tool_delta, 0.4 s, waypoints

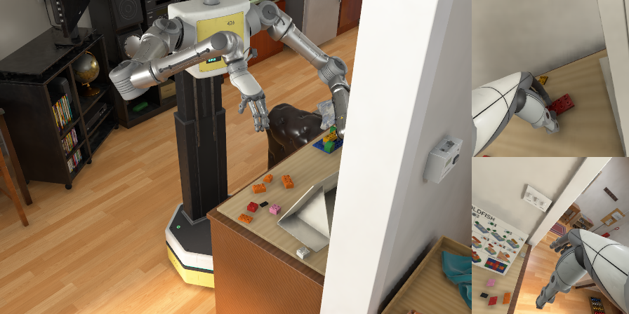R 43 731 1274, 0 100 0, 53 0 -85, 104, tips 9 -10 133, 25 112 135, 7 113 135, -11 113 131. L 580 1165 1559, 0 100 0, -95 0 31, 6, tips 17 -35 122, 18 -66 123, 7 -47 73, -11 -44 65. Base. Camera 1187, -1 57 82, 100 2 0

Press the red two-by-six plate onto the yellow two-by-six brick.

R500500500 L497499486500500504494t500496499i500503499m500499499r500499500 B500500500
